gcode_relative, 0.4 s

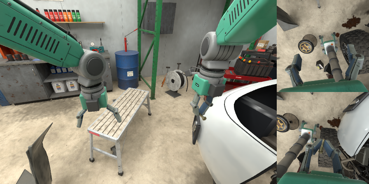R 425 -285 1244, 0 0 -100, 0 -100 0, 8. L 469 63 1203, 0 0 -100, 0 -100 0, 116. Base. Head -10 30. Camera 134 -16 1517, 85 -15 -50, -17 -99 0

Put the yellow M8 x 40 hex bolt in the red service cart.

T1 G91 G1 X0.0 Y0.0 Z0.0 A0.0 B0.0 C0.0 S0.0
M100 (base) 127.0 -0.4 1.1
